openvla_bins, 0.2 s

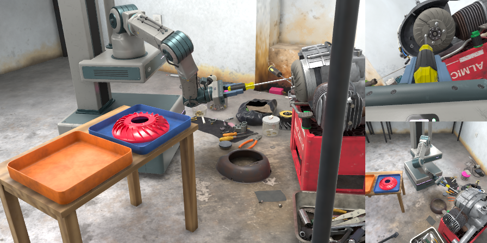R 250 -144 1682, 96 -17 -21, -3 71 -70, 31. Base. Camera 952, -6 -91 -42

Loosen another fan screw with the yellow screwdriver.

127 128 127 51 141 145 49 128 128 128
